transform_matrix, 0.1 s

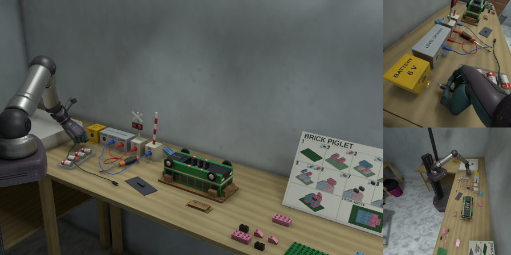R 380 516 30, 25 34 -91, 52 -84 -18, 1, tips 19 35 106, 18 57 108, 7 45 62, -10 43 56, -22 42 51. Base. Camera 28 -1599 943, 38 85 -37, 91 -41 0
matrix: 0.821 0.515 0.247 0.380 0.424 -0.839 0.341 0.516 0.383 -0.176 -0.907 0.030; gripper: 0.001; thumb: 0.019 0.035 0.106; index: 0.018 0.057 0.108; middle: 0.007 0.045 0.062; ring: -0.010 0.043 0.056; little: -0.022 0.042 0.051
base: 0.000 0.000 0.000

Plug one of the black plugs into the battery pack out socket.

matrix: 0.821 0.515 0.247 0.380 0.424 -0.839 0.341 0.517 0.383 -0.175 -0.907 0.030; gripper: 0.000; thumb: 0.021 0.057 0.091; index: 0.023 0.036 0.093; ring: -0.010 0.043 0.055; little: -0.021 0.042 0.051
